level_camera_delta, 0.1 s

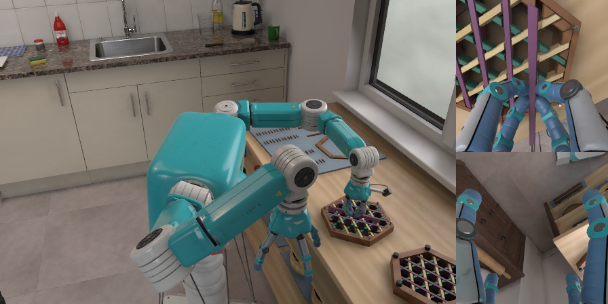R 108 630 640, 0 100 0, 90 0 43, 126, tips 0 -73 123, 72 0 123, 0 72 123, -72 0 123. L 395 894 1092, -2 100 0, 38 1 -92, 9, tips 0 12 122, 10 0 123, 0 -11 123, -12 0 122. Base. Camera 974, -1 51 86, 100 3 0

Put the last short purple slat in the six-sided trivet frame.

R500500500t500500500m500500500 L504516492499504499491t500488493i484502491m499516490r516502491 B500500500
